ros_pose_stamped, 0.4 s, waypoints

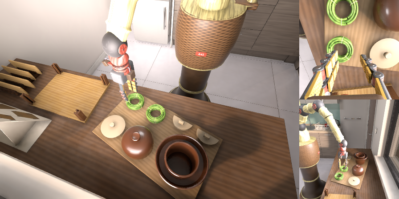R 565 -298 972, -5 -3 -100, 98 -18 -5, 52. Base. Camera 948 -37 1536, -53 -22 -82, -30 95 -7
pose: {position: {x: 0.5649, y: -0.2982, z: 0.9716}, orientation: {x: -0.769, y: -0.638, z: 0.029, w: 0.006}}
gripper: {position: 0.0515}
base: {forward: 0.0000, left: 0.0000, turn_left: 0.000}

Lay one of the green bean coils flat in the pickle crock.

pose: {position: {x: 0.5711, y: -0.2967, z: 0.9637}, orientation: {x: -0.767, y: -0.642, z: -0.002, w: -0.005}}
base: {forward: -0.0001, left: 0.0000, turn_left: 0.000}
